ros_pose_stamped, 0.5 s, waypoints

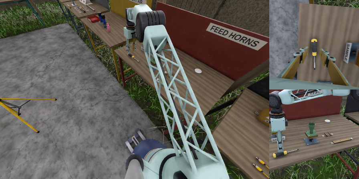R 873 705 88, 2 4 -100, 87 -49 0, 56. Camera 43 242 710, 49 25 -84, 45 -89 0
pose: {position: {x: 0.8731, y: 0.7053, z: 0.0875}, orientation: {x: -0.862, y: -0.506, z: -0.016, w: 0.012}}
gripper: {position: 0.0561}

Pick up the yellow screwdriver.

pose: {position: {x: 0.8793, y: 0.7235, z: 0.0824}, orientation: {x: -0.815, y: -0.579, z: -0.031, w: 0.020}}
